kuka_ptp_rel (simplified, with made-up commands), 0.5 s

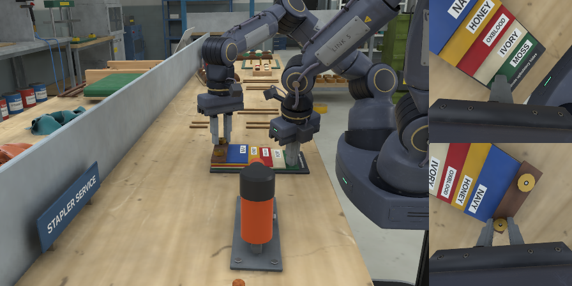R joints -18 56 29 71 -41 76 -70, 503 61 52, 0 0 -100, 82 57 0, 25. L joints -9 11 -1 129 -8 40 -41, 327 139 27, 1 -26 -96, -82 -56 14, 0. Torso joints 442. Base. Camera 415 1030 388, 10 -94 -34, -99 -10 -2

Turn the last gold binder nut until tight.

R: PTP_REL {A1 -6.96, A2 -2.29, A3 -13.22, A4 0.18, A5 10.36, A6 -3.91, A7 57.81}
R: GRIP(12.6)
L: GRIP(0.2)
